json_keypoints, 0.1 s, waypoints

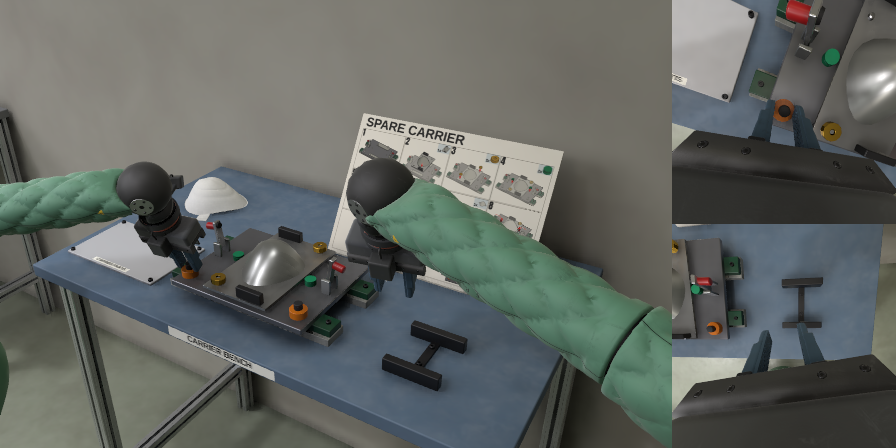R 733 -62 174, 38 10 -92, 25 -97 0, 37. L 712 371 74, 40 8 -91, 20 -98 0, 26. Base. Camera 12 -466 726, 72 51 -48, 57 -82 -1
{"right": {"points": [687.1, -74.0, 284.2, 726.2, -34.7, 174.0, 740.1, -89.7, 173.9]}, "left": {"points": [664.3, 361.4, 183.6, 716.7, 348.4, 74.0, 707.6, 393.3, 73.9]}, "base": [0.0, 0.0, 0.000]}

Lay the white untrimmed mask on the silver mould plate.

{"right": {"points": [685.7, -74.7, 285.2, 724.9, -35.2, 175.2, 738.9, -90.2, 175.0]}, "left": {"points": [664.2, 360.4, 184.1, 716.7, 348.2, 74.4, 707.1, 392.9, 74.4]}, "base": [-0.3, 0.0, 0.000]}
